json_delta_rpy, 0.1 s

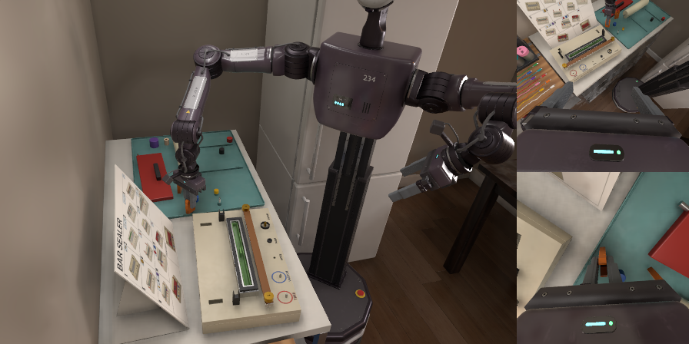R 431 -427 924, 0 0 -100, -18 -98 0, 16. L 469 217 1288, -2 -67 -74, -100 3 0, 110. Base. Camera 1320 236 1830, -75 -34 -57, -46 89 6

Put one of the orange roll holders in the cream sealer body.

{"right": {"grip": 0.07}}
